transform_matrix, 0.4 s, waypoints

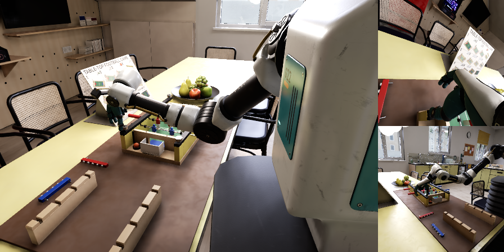R 552 -523 871, 3 -3 -100, 70 -71 4, 59, tips 18 8 125, 24 82 125, 6 82 125, -10 40 66, -21 39 60. Base. Camera 166 289 1286, 11 -89 -45, -99 -13 0
matrix: 0.711 0.702 0.035 0.552 0.703 -0.711 -0.028 -0.523 0.005 0.045 -0.999 0.871; gripper: 0.059; thumb: 0.018 0.008 0.125; index: 0.024 0.082 0.125; middle: 0.006 0.082 0.125; ring: -0.010 0.040 0.066; little: -0.021 0.039 0.060
base: 0.000 0.000 0.000

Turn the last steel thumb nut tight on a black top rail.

matrix: 0.711 0.702 0.036 0.552 0.703 -0.711 -0.032 -0.547 0.003 0.048 -0.999 0.870; gripper: 0.049; thumb: 0.014 0.017 0.124; index: 0.023 0.082 0.125; middle: 0.006 0.083 0.125; little: -0.021 0.039 0.059
